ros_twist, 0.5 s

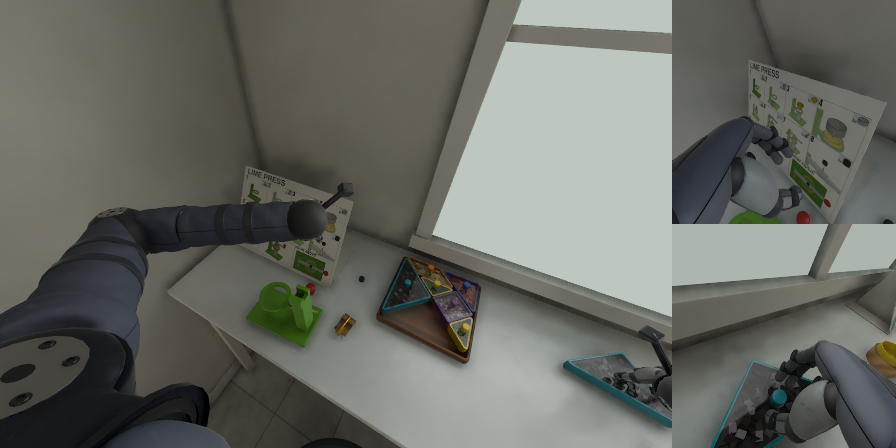R 562 -543 924, 32 10 -94, 42 -91 5, 35, tips 15 22 125, 23 71 125, 6 72 125, -10 40 66, -21 39 60. L 527 266 1119, 30 -11 -95, -49 -87 -5, 34, tips 15 -22 125, 24 -71 126, 6 -71 125, -10 -40 66, -22 -39 60. Base. Camera 126 32 1596, 66 28 -69, 39 -92 0

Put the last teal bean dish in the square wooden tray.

right_twist: {linear: {x: -0.001, y: 0.000, z: -0.016}, angular: {x: 0.00, y: 0.00, z: 0.00}}
right_gripper: {position: 0.032}
right_thumb: {thumb_x: 0.000, thumb_y: 0.004, thumb_z: 0.000}
right_index: {index_x: 0.000, index_y: -0.003, index_z: 0.000}
right_middle: {middle_x: 0.000, middle_y: -0.005, middle_z: 0.000}
right_ring: {ring_x: 0.000, ring_y: 0.000, ring_z: 0.000}
right_little: {little_x: 0.000, little_y: 0.000, little_z: 0.000}
left_twist: {linear: {x: 0.000, y: 0.000, z: 0.000}, angular: {x: 0.00, y: 0.00, z: 0.00}}
left_gripper: {position: 0.035}
left_thumb: {thumb_x: 0.000, thumb_y: 0.000, thumb_z: 0.000}
left_index: {index_x: 0.000, index_y: 0.000, index_z: 0.000}
left_middle: {middle_x: 0.000, middle_y: 0.000, middle_z: 0.000}
left_ring: {ring_x: 0.000, ring_y: 0.000, ring_z: 0.000}
left_little: {little_x: 0.000, little_y: 0.000, little_z: 0.000}
cmd_vel: {linear: {x: 0.000, y: 0.000}, angular: {z: 0.000}}
